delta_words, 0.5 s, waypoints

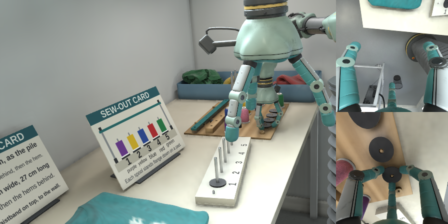R 318 483 1292, 0 100 0, 26 0 -97, 40, tips 0 -28 146, 24 13 146, -24 14 147. L 135 185 525, 0 100 0, -13 0 99, 142, tips 0 82 147, 71 -41 147, -71 -41 147. Camera 506, -3 29 96, 99 11 0

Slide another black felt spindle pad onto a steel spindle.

R left 29 up 35 near 48 close 15t500505499i493496498m507496498 L right 0 tipaway 0
